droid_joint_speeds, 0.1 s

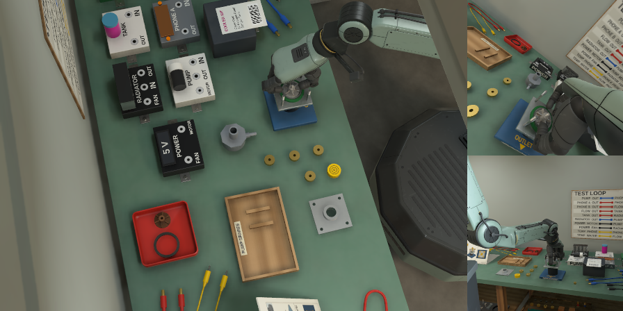R joints 45 12 78 16 -56 -28, 527 -356 81, 0 -1 -100, 93 -37 0, 21, tips 22 28 129, 22 85 130, 8 53 96, -13 48 81. Torso joints 825. Base. Camera 1047 186 1591, -20 -29 -94, -84 54 1

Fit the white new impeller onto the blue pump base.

[-0.01, 0.00, 0.08, -0.02, -0.07, 0.03, 0.81, 0.000, 0.000, 0.000, 0.000, 0.000, 0.000, 0.000, 0.000, 0.000, 0.000, 0.000, 0.000, 0.000, 0.000, 0.000, 0.00]
